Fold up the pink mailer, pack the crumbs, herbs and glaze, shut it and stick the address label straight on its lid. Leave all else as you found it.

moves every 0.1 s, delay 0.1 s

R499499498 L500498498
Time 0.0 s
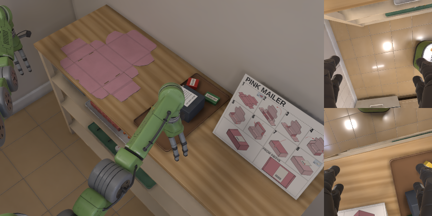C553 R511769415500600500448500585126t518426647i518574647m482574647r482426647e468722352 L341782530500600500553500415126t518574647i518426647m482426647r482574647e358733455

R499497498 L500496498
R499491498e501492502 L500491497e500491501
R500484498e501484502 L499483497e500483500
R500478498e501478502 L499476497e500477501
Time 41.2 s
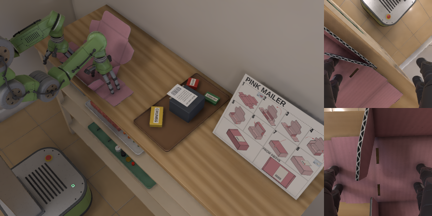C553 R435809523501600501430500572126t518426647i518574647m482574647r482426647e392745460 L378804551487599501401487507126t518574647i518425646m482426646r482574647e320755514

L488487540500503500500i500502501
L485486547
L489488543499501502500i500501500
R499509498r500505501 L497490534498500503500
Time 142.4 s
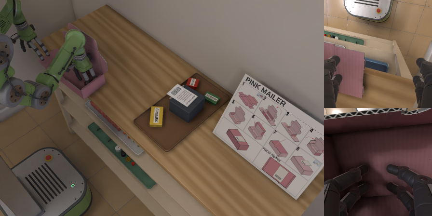C553 R412809526500600501430500571030t519477647i518523647m482523647r482477647e383752455 L345804567511599492421513560126t518574647i518426647m482426646r482574647e305754504

L541495484507507509500
Rr500499501 L534498493
Rt499499501 L529499495
Rt499500501 L525500491
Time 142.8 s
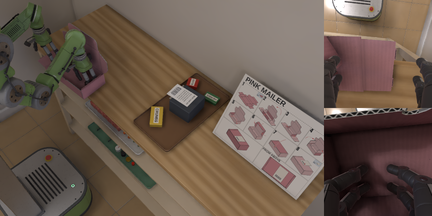C553 R412809526500600501430499571031t519476647i518523647m482523647r482477647e383752454 L362802562499600500425499566126t518574647i518426647m482426646r482574647e308754508

L520500485
Rm500501500 L515500480
L510499482
L505500491
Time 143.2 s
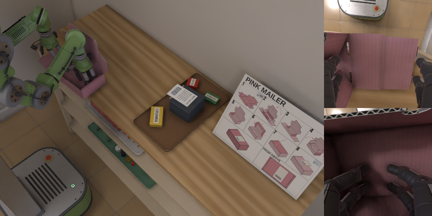C553 R412809526500600501430500571031t518476647i518523647m482524647r482477647e383752455 L370802555500600500425500566126t518574647i518427647m482426646r482574647e310754509

Rt500500499i500506501 L501500498
L500500500
Li500499499
Rt500501500
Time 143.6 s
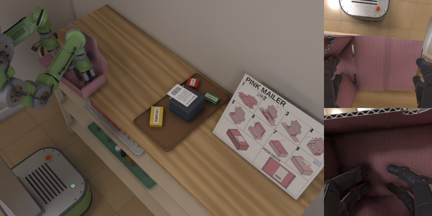C553 R412809526501600501430500571031t518476646i518524646m482524647r482477647e383752455 L370802554500600500425500566126t518574647i518427647m482426646r482574647e310754509

Ri500505502r500498501 Li500498499
Rm500499500 L501500500
Rt500502500i500498500m500496499r500503499 Lm500500501
Rt500506498i500491498m500490497r500509497 L501500500
Rt500507498i500489497m500489497r500511497
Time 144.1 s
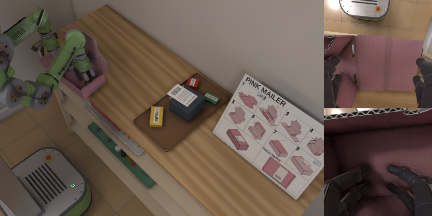C553 R412809526501600501430500571031t518477646i518524646m482524646r482477646e383752454 L371802554500600500425500566126t518574647i518426646m482426646r482574647e310754509

Rr500508498
Rt500504500i500495500m500498500r500502500 Li500499500m500501500
Rt500497502i500508503m500509503r500490503
Rt500495503
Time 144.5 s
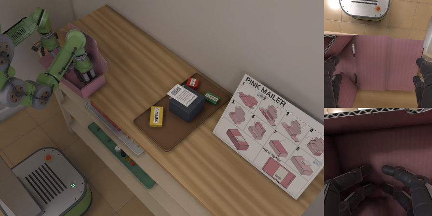C553 R413809525501600499430501571017t518481644i518514644m482514644r482487644e383752455 L371802554500600500425500566126t518574647i518426646m482426647r482574647e310754509

Ri500510503
Rt500495502i500509502m500508502r500493502 L500500495
Rt500496502i500509502m500508502r500493501 L500500486m500501500
Rt500496502i500509502 L500500484
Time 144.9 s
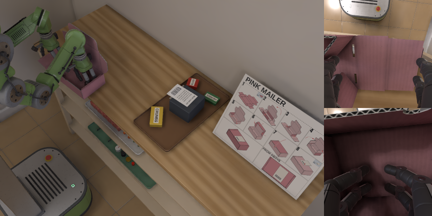C553 R412809526501600500430501571025t518478646i518519645m482519646r482480646e383752455 L371802553500600500425500566126t518574647i518425646m482426647r482574647e310754509

Rt500496502i500509502m500507502r500494501 L500500489
Rm500507502 L501496500m500499500
Rt500495502i500508502m500507502r500496501 L504490511
L504479512
